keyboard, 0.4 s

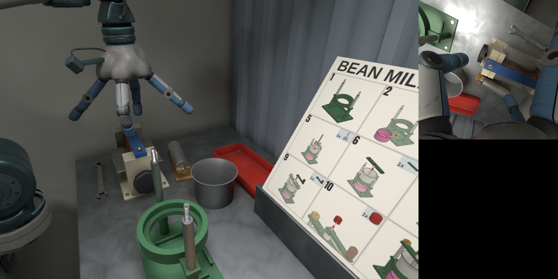R -173 216 503, 0 100 0, -11 0 99, 94, tips 0 -56 157, 124 0 138, 0 56 158, -124 0 138. Base. Camera 431, -1 48 88, 100 2 0

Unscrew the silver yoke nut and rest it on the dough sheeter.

> a1 f9 w3
